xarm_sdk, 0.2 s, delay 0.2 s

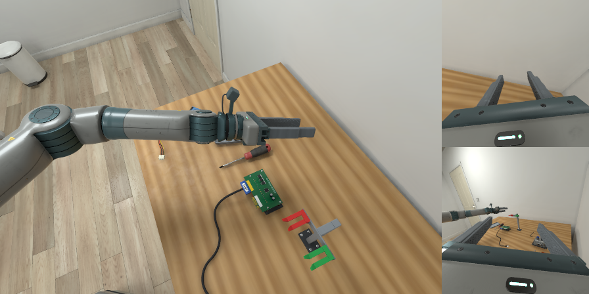R 522 -50 417, 38 92 -7, 88 -38 -28, 128. L 702 809 255, 94 26 -21, 33 -76 55, 67. Camera 592 432 748, -16 50 -85, 98 18 -8
right.set_servo_cartesian([521.6, -49.8, 417.0, -104.1, -72.9, -8.7])
right.set_gripper_position(850)
left.set_servo_cartesian([702.2, 809.0, 255.2, 110.5, -53.9, 88.7])
left.set_gripper_position(444)

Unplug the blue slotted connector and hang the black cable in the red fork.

right.set_servo_cartesian([521.7, -49.7, 417.0, -104.0, -73.0, -8.8])
left.set_servo_cartesian([644.1, 754.9, 190.3, 155.2, -53.0, 51.7])
left.set_gripper_position(344)
